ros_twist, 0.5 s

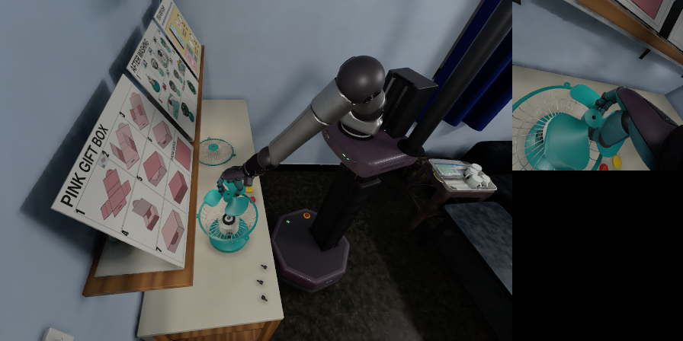R 562 -7 220, 13 8 -99, 73 -68 4, 31, tips 14 23 124, 23 71 125, 6 68 125, -10 43 56, -22 41 51. Base. Camera 730 540 957, -30 -62 -73, -93 37 8

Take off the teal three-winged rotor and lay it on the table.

twist: {linear: {x: -0.078, y: -0.224, z: -0.007}, angular: {x: 0.00, y: 0.00, z: -0.31}}
gripper: {position: 0.017}
thumb: {thumb_x: 0.000, thumb_y: 0.000, thumb_z: 0.000}
index: {index_x: 0.000, index_y: 0.000, index_z: 0.000}
middle: {middle_x: 0.000, middle_y: 0.000, middle_z: 0.000}
ring: {ring_x: 0.000, ring_y: 0.000, ring_z: 0.000}
little: {little_x: 0.000, little_y: 0.000, little_z: 0.000}
cmd_vel: {linear: {x: 0.000, y: 0.000}, angular: {z: 0.000}}
